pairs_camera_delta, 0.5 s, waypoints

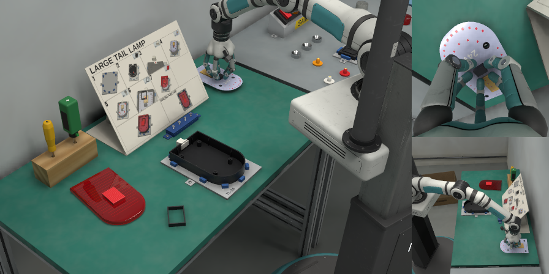R 53 -239 2093, -2 79 61, -76 -40 50, 34, tips 0 -25 147, 23 -7 147, 15 20 147, -14 20 147, -23 -8 146. Base. Camera 1140, 2 -79 -62

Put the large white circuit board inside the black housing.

position x=+0 y=+4 z=+3 rotation rx=+0.1 ry=+0.0 rz=+0.1 grip=-9 thumb thumb_x=+0 thumb_y=+5 thumb_z=+0 index index_x=-5 index_y=+1 index_z=+0 middle middle_x=-3 middle_y=-5 middle_z=+0 ring ring_x=+2 ring_y=-4 ring_z=+0 little little_x=+4 little_y=+2 little_z=+0 | base forward=+0 left=+0 turn_left=+0.0
